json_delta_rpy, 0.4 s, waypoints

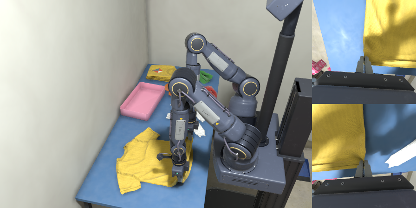R 309 -85 77, -7 0 -100, 0 -100 0, 3. L 308 203 75, -7 0 -100, 1 -100 0, 3. Base. Camera 163 1032 1159, 23 -76 -60, -96 -27 -3

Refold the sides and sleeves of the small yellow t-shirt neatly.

{"right": {"position": {"x": -11.2, "y": 5.2, "z": -16.7}, "rotation": {"roll": -0.2, "pitch": 4.8, "yaw": 0.0}, "grip": 0.00}, "left": {"position": {"x": -10.7, "y": -5.2, "z": -16.0}, "rotation": {"roll": 0.2, "pitch": 4.5, "yaw": -0.4}, "grip": 0.00}, "base": {"forward": 0.0, "left": 0.1, "turn_left": 0.0}}
